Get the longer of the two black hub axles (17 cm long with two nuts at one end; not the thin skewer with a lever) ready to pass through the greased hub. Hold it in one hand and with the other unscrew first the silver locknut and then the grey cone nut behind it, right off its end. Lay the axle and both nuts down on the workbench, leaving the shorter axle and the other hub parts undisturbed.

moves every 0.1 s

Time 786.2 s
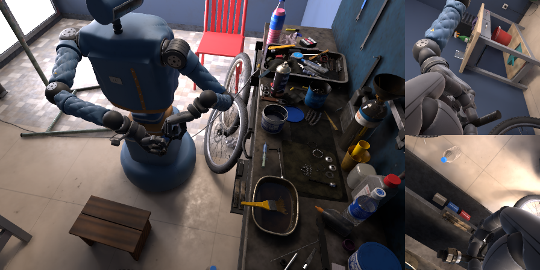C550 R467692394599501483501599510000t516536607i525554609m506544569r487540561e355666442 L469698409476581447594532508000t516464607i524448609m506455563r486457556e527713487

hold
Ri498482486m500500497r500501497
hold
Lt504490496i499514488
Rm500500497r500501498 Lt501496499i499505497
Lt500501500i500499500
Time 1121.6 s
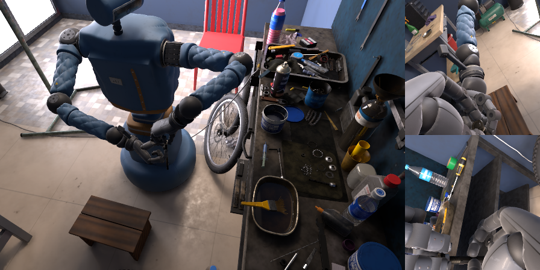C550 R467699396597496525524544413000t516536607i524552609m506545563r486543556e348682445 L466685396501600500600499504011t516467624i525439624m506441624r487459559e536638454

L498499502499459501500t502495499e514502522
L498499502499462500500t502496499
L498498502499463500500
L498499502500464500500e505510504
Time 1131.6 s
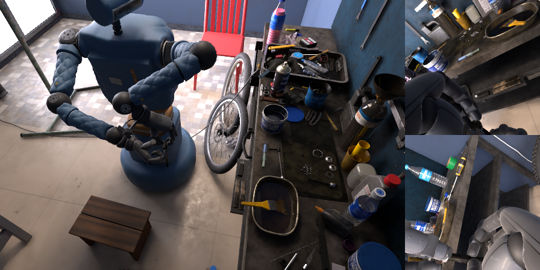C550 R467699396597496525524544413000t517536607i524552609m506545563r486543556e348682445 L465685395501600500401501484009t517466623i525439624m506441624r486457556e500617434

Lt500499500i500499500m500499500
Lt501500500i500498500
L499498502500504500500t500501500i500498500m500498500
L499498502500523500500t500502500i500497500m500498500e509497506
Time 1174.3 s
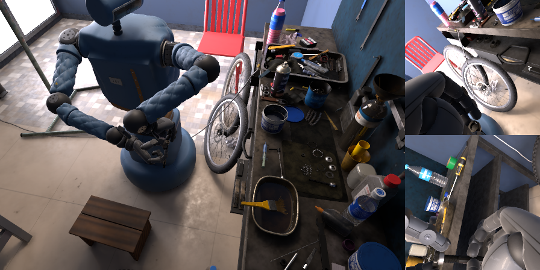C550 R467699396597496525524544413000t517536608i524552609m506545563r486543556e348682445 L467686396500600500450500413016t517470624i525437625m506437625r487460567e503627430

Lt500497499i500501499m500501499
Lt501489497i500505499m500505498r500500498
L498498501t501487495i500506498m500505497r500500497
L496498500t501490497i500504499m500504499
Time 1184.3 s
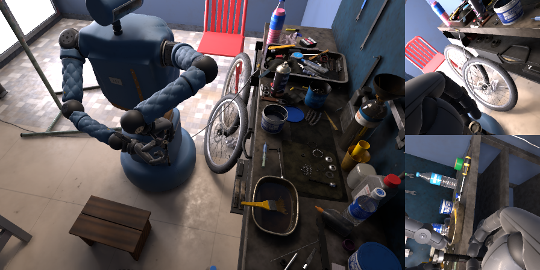C550 R467699396595478524532543415000t518536608i524552609m506545563r486543556e353700454 L466685396500600500451500413017t517470624i525437625m506437625r487460566e502627429

L499499501500477500500t500499500i500501500m500501500e501502500
L500499502500457500500t501493498i500503499m500502499r500500499
L501498502500448500500t501486495i500506497m500505497r500500497e518505507
L500498502500446500500t502482494i499508497m500507497
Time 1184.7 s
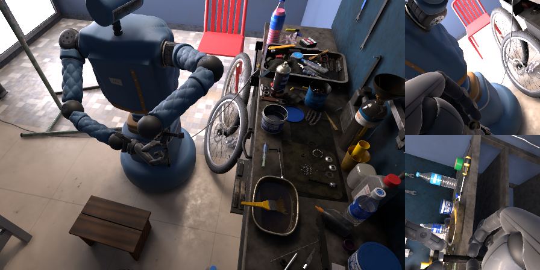C550 R467699396595478524532543415000t518536608i524552609m506545563r486543556e352700453 L466685396500600499514499401009t517465623i525439624m506440623r487460565e506628431

L499498503500446500500t502483493i499508497m500507497r500500497e535518514
L499498503500446501500t503481493i499510497m500508497r500500497
L500498502500446501500e541521524
L499497503500446500500t503481493i499512497m500509497r500500497
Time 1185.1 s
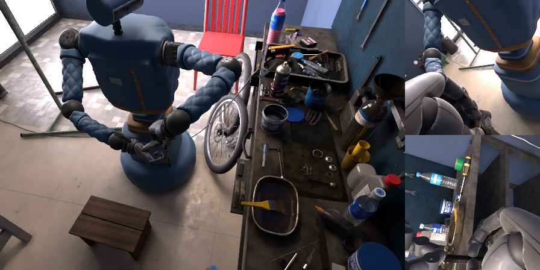C550 R467699396595478524532543415000t518536608i524552609m506545563r486543556e352700453 L466685396500600500582500443008t517464622i525440624m506440623r487460561e523635440

L499498503500446500500i499511497m500508497r500500497e535510533
L499498502499447500500t502483494i499510497m500507497
L499498502499451501500t502485495i499509497m500506497r500499497e524505531
L498498502500456501500t502488496i499507498m500505498
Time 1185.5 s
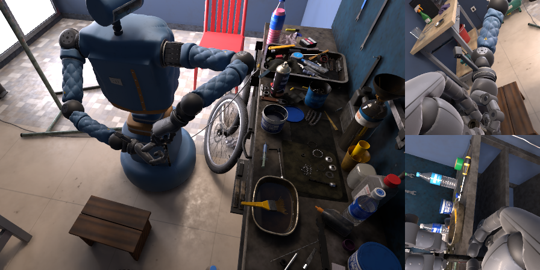C550 R467699396595478524532543415000t518536608i524552609m506545563r486543556e352700453 L466685396500600500600500509008t517464622i525440624m506441623r487459558e537639455

L498498502500460500500t502490497i500506498m500504499
L498498502500462500500t502491497m500503499r500499499
L498498502500463500500r500498499
L499499502500464500500t501492497i500505498e503506503
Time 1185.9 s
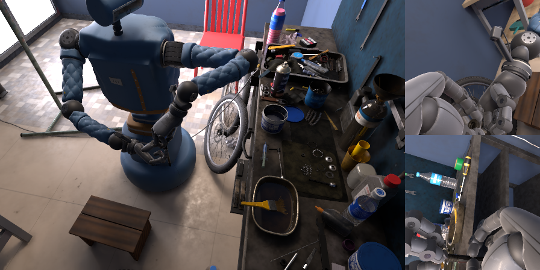C550 R467699396595478524532543415000t518536608i524552609m506545563r486543556e352700453 L465685397500600500578500563009t517465623i525440624m506440624r486458557e542641462

L499499501500463500500m500503498
L499499501500462500500e496499492
L498498501500461500500t501490497i500506498m500504498
L498498500500458501500t502487496i499508498m500505498
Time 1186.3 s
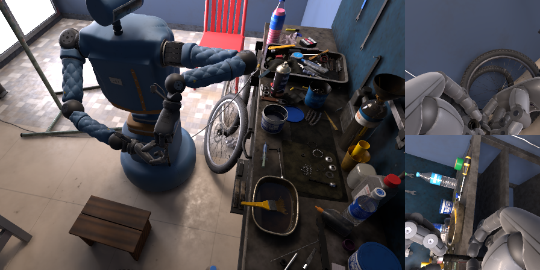C550 R467699396595478524532543415000t518536608i524552609m506545563r486543556e352700454 L465685397500600500531500595009t517465622i525440624m506440623r486457556e541641460

L499498500500454500500t502485495i499509497m500506497
L499498501500451500500t502484495m500507497
L498498500500449500500t502486495
L499499500500447500500t502486496m500506498
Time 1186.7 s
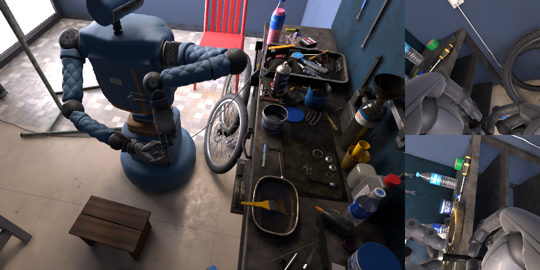C550 R467699396595478524532543415000t518536608i524552609m506545563r486543556e352700453 L465685396500600500450500587008t517465622i525440624m506441623r486457556e529631447

L499499500500446500500t502487496e456481468
L499499501500446500500m500505498e455480474
L500498501500446500500t501488496i499507497e456478481
L500498501500446500500i499507498e459480486
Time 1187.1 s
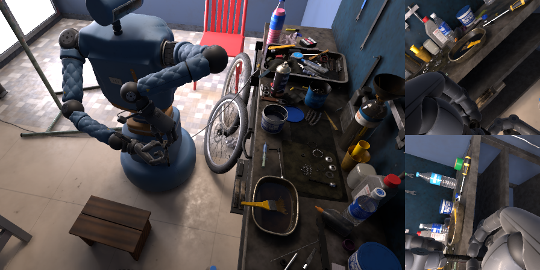C550 R467699396595478524532543415000t518536608i524552609m506545563r486543556e353700454 L465685396499600500405499532008t517465623i525440624m506441623r486457556e510622436

L500498501500450499500t501489497m500504499e462481491
L500499501500469499500
L500498501499489500500t501490497
Lt501492498i500505499m500503499
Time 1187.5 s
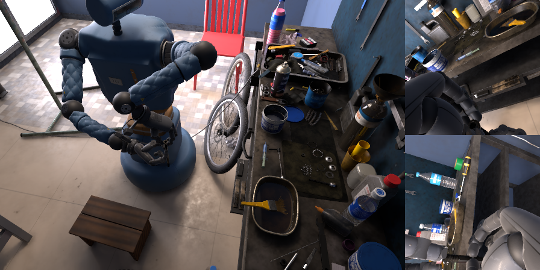C550 R467699396595478524532543415000t518536608i524552609m506545563r486543556e352700453 L465685396500600499401500483009t517465623i525440624m506441624r486457556e501617434

Lt501495498i500503499m500501499
Lt501496499i500502499
Rt505515493i499481481 Lt500499500i500501500m500501500
L499499501501500500500t500499500i500499500m500500501
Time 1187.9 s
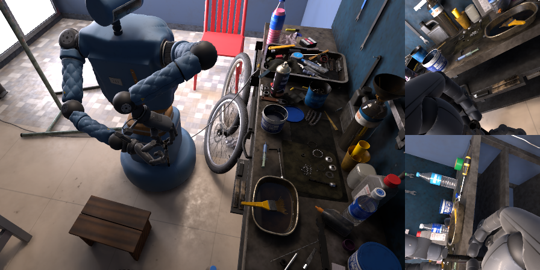C550 R467699396595478524532543415000t518536608i524552609m506545563r486543556e352700453 L465685396500600500401500484011t517467623i525439625m506440624r486457556e501617434

Lt500501500m500499500
L499499501500504500500t500501500i500498500m500498500
L499499502500522500500t500502500i500498500m500497500
L499498502500541500500t500505500i500495500m500494500r500501502e517496511
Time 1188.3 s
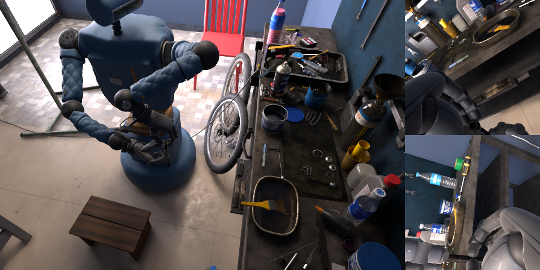C550 R467699396595478524532543415000t518536608i524552609m506545563r486543556e352700453 L465686396500600501400500507015t517469624i525437625m506438624r486457556e502617435

L499497502499549500500t500506500m500495500r500502505
L499498502499550500500r500503506
L499499502500550500500t500502500i500498500r500502507
L499498502501550500500r500501505e543526519
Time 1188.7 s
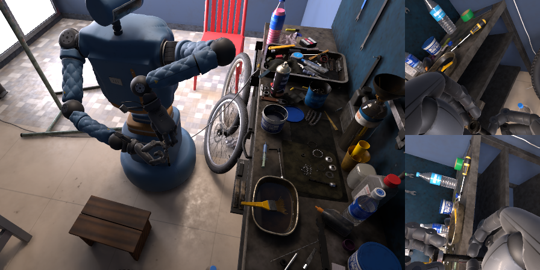C550 R467699396595478524532543415000t518536608i524552609m506545563r486543556e352700453 L465685396500600500426500568024t517474624i525434625m506434624r487460562e517619443

L499498502500550500500r500500504e546538521
L500499502500549501500
L500499502500548500500
L500498502500547500500m500499500r500500501
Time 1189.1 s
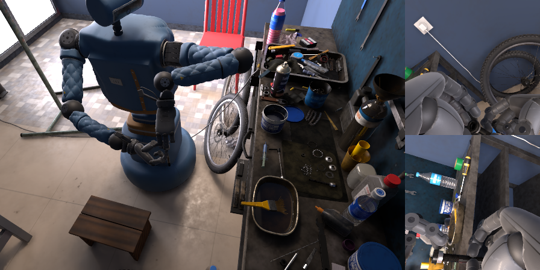C550 R467699396595478524532543415000t518536608i524552609m506545563r486543556e352700453 L465685396500600501502499600024t517474624i525433625m506434624r487460566e535634454

L500498502500544500500
L500499502500541500500
L500499502500540500500e508511510
L500499501500540500500
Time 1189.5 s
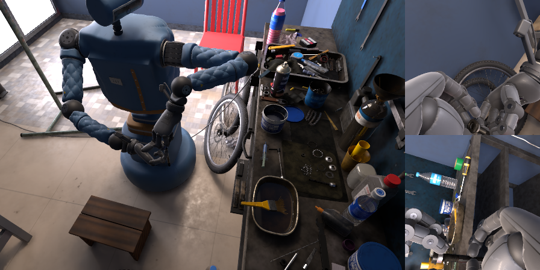C550 R467699396595478524532543415000t518536608i524552609m506545563r486543556e352700453 L465685397500600501561499580025t517474624i525433625m506433624r487460567e542643462

L500498501500539500500
L500498501500539500500
L500498501499540500500e493507483
L500499501499542500500
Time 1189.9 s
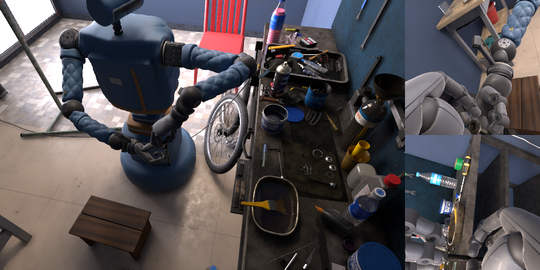C550 R467699397595478524532543415000t518536608i524552609m506545563r486543556e352700453 L465685396500600500592500539025t517474624i525433625m506433624r487460567e541645459

L500499501500545500500
L499497501500547500500
L499499502500549500500
L499499501500550500500e468494466
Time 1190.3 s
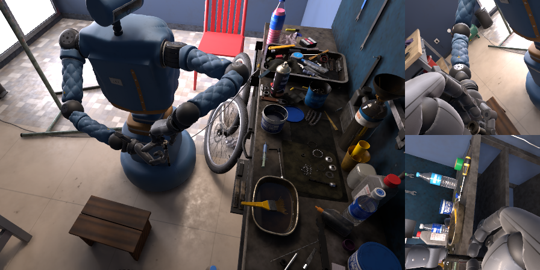C550 R467699396595478524532543415000t518536608i524552609m506545563r486543556e352700453 L466685396500600501592500460025t517474624i525433625m506433624r487460567e532645446

L499499500499550500500
L499498501499551500500
L500499501500551499500e462497471
L500499500500549499500
